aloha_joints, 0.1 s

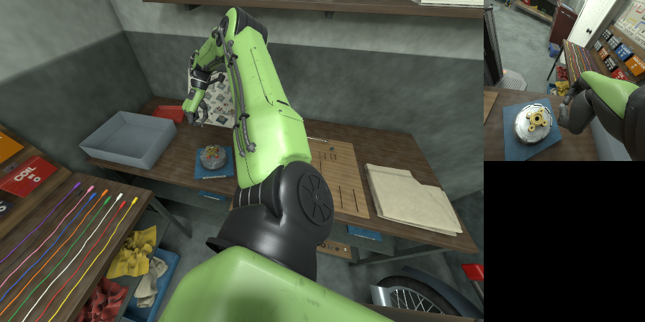R joints -55 126 57 78 64, 452 -486 238, -11 0 -99, 25 97 -3, 1, tips 18 34 107, 19 55 108, 7 44 68, -10 42 60. Torso joints 773. Base. Head -66 52. Camera 81 -69 671, 25 -56 -79, -91 -41 0
[-0.958, 2.193, 1.000, 1.367, 1.109, 0.01, 0.018, 0.034, 0.107, 0.019, 0.055, 0.108, 0.007, 0.044, 0.068, -0.010, 0.042, 0.060, 0.773, 0.000, 0.000, 0.000, -1.153, 0.909]

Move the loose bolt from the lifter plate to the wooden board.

[-0.965, 2.168, 0.987, 1.361, 1.116, 0.00, 0.018, 0.036, 0.106, 0.019, 0.052, 0.106, 0.007, 0.044, 0.068, -0.010, 0.041, 0.059, 0.773, 0.000, 0.000, 0.000, -1.152, 0.909]
